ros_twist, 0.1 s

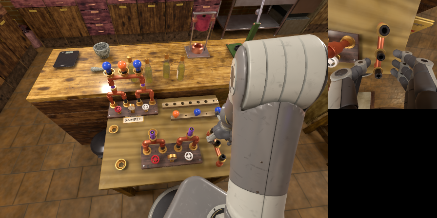R 447 106 146, 9 -10 -99, 69 -71 14, 58, tips 0 -44 176, 30 36 178, 0 37 178, -30 36 178. Base. Head 32 55. Camera 2 195 922, 48 30 -82, 53 -85 0

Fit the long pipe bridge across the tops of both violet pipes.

twist: {linear: {x: 0.002, y: -0.010, z: -0.018}, angular: {x: -0.08, y: -0.05, z: -0.22}}
gripper: {position: 0.046}
thumb: {thumb_x: 0.000, thumb_y: 0.116, thumb_z: -0.023}
index: {index_x: 0.000, index_y: -0.048, index_z: -0.012}
middle: {middle_x: 0.000, middle_y: -0.056, middle_z: -0.012}
ring: {ring_x: 0.000, ring_y: -0.048, ring_z: -0.012}
cmd_vel: {linear: {x: 0.000, y: 0.000}, angular: {z: 0.00}}
head: {pan: 0.00, tilt: 0.00}
